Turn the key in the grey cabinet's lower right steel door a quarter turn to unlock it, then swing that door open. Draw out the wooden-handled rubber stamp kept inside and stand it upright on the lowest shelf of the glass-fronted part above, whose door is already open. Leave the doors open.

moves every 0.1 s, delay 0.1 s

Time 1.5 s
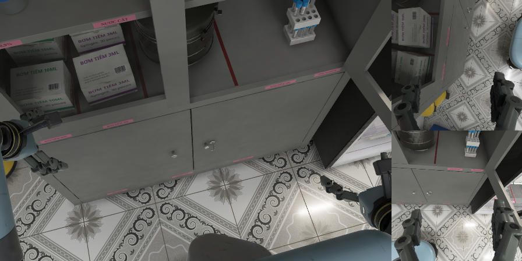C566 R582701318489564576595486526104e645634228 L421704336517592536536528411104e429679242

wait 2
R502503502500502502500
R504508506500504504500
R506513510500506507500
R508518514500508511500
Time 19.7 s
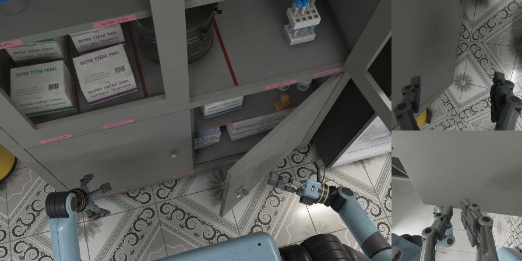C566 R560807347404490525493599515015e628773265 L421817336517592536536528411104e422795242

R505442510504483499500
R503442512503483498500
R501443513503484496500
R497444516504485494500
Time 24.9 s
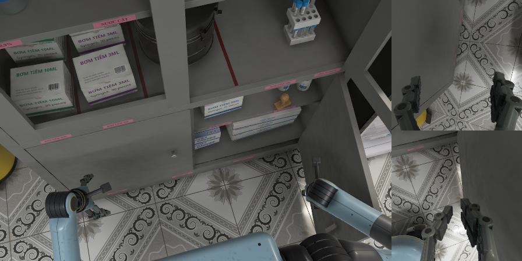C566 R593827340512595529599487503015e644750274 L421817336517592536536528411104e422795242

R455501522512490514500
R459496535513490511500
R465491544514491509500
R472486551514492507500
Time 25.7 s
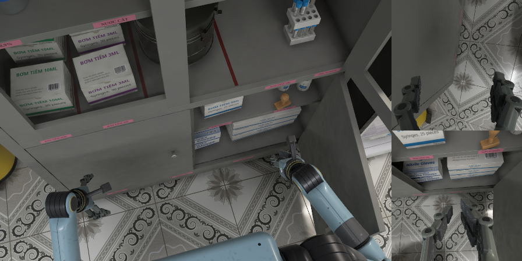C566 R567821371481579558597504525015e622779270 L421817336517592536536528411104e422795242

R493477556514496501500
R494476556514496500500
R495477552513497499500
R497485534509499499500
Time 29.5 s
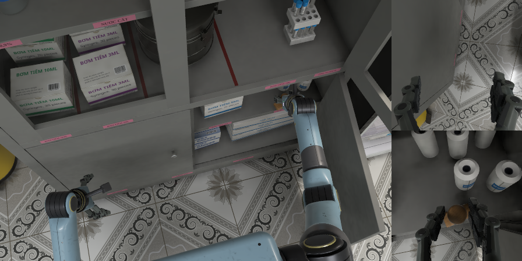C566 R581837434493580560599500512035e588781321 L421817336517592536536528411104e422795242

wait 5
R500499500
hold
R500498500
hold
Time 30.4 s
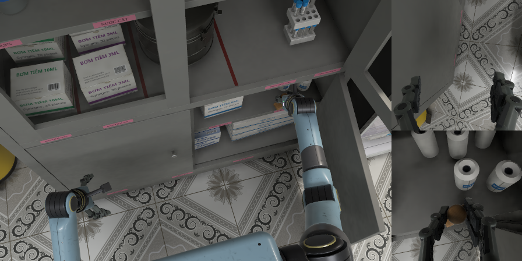C566 R581837434493580560599500512027e588781321 L421817336517592536536528411104e422795242

hold
hold
R499492497501500500500
R498485493502499500500
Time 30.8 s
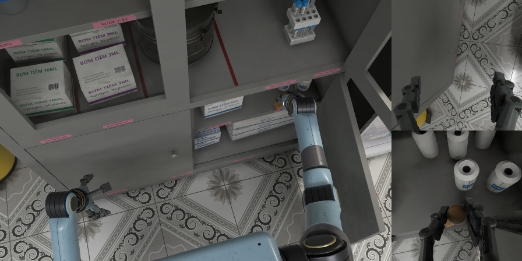C566 R580837434493580560599500512027e588781321 L421817336517592536536528411104e422795242

R496481485503499501500
R494484477503498501500
R491487468503498502500
R487488462502497502500
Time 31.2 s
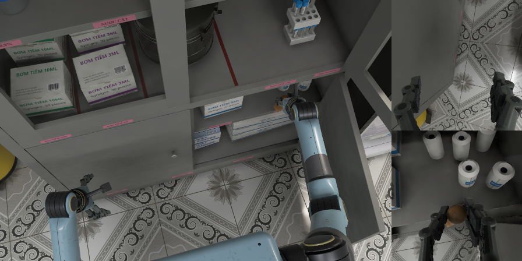C566 R579830427491577563599500513027e592784314 L421817336517592536536528411104e422795242

R484486458501497502500
R481481457501497501500
R479473461500497501500
R478464467499497500500
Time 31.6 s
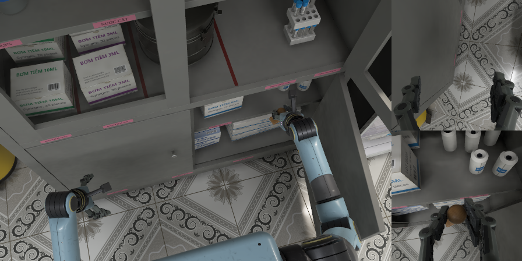C566 R573825412488576564599501516027e600788299 L421817336517592536536528411104e422795242

R478456475498497500500
R479453480498497499500
R481450485498497499500
R484448488498497499500
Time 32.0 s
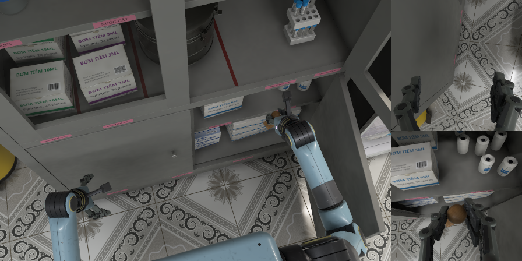C566 R564806400486577562598501520027e603788295 L421817336517592536536528411104e422795242

R486446490498497499500
R488445492499497499500
R489445494500497499500
R490444495500496500500
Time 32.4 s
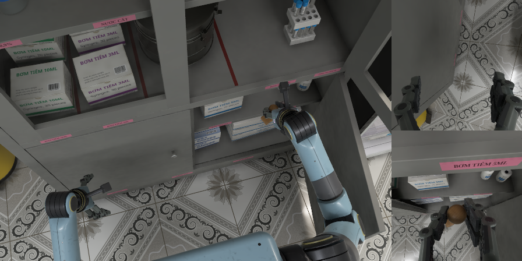C566 R559785396485578561597500524027e602785304 L421817336517592536536528411104e422795242

R492444498500496500500
R494443501501495500500
R496444508501494501500
R496447516502493502500
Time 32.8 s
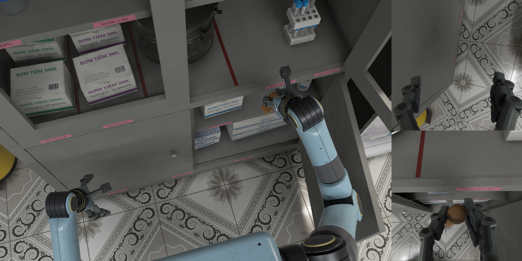C566 R556766395482578560596499529027e601778317 L421817336517592536536528411104e422795242

R495457529501492502500
R493468540501492502500
R491480548500493501500
R489490551499494499500
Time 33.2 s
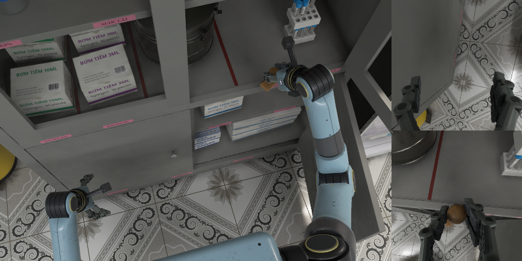C566 R554748408473577558592502540027e595768332 L421817336517592536536528411104e422795242

R487501550498495498500
R487509546498496497500
R489514535
R492516524500499498500
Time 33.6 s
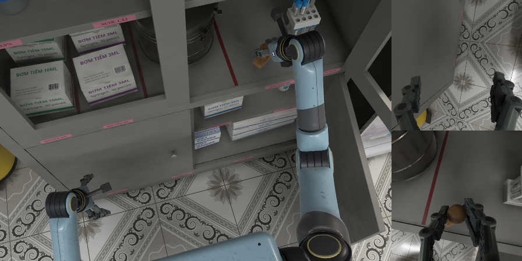C566 R548749427471580553588501547027e580761343 L421817336517592536536528411104e422795242

R495517515501499499500
R497517510
R499517505
R500515502500499500500
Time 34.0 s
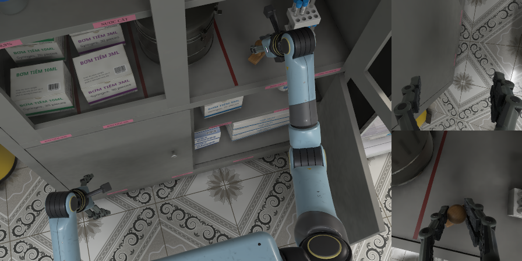C566 R546755433471580553588500548027e575761344 L421817336517592536536528411104e422795242

R500509500
hold
hold
hold
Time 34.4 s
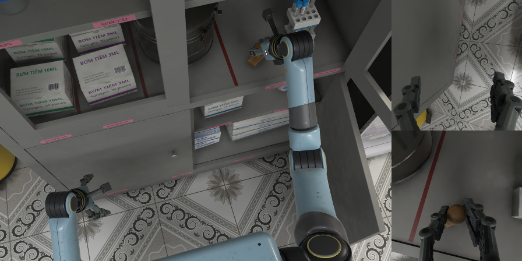C566 R546759433471580553587500549027e576762343 L421817336517592536536528411104e422795242

R500500500500500500531
hold
hold
hold
hold
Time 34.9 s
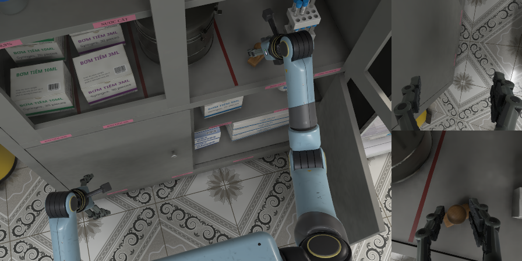C566 R546759433471580552587500549049e575762343 L421817336517592536536528411104e422795242

hold
R501498498
R505492491
R509485482
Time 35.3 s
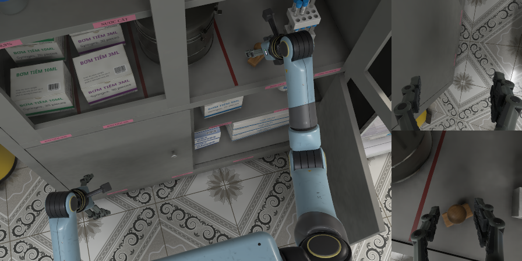C566 R546758433471580552587500549058e576762343 L421817336517592536536528411104e422795242

R514477473
R517473468501500501500
R521469465502499502500
R522467464502499502500
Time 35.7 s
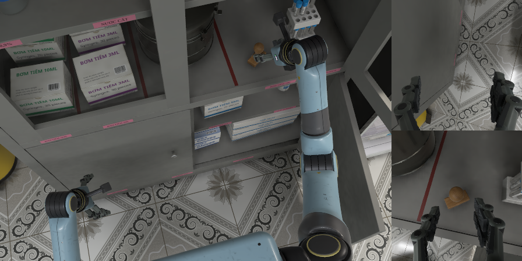C566 R552749422470579554588500548058e583763341 L421817336517592536536528411104e422795242

R523465463502499502500
R521467465502499502500
R514479477
R505491490
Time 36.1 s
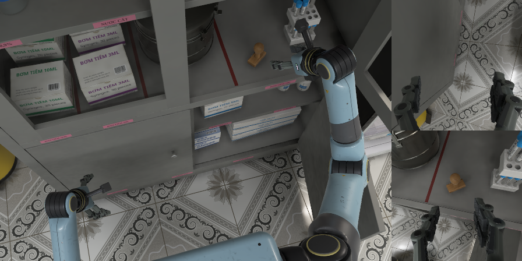C566 R561736409468576556587500549058e601758337 L421817336517592536536528411104e421795242

hold
R500499500
hold
hold
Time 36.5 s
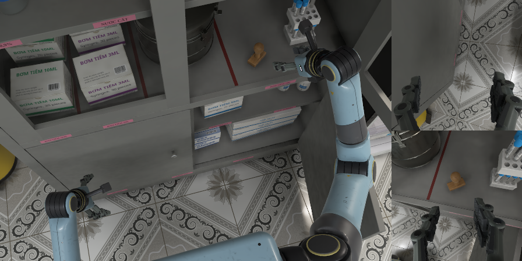C566 R561736408467576556587501550058e605756336 L421817336517592536536528411104e422795242

hold
hold
hold
hold
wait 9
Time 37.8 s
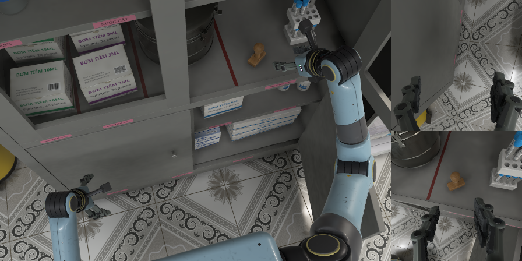C566 R562736408467576556587501550058e605756336 L421817336517592536536528411104e422795242

done
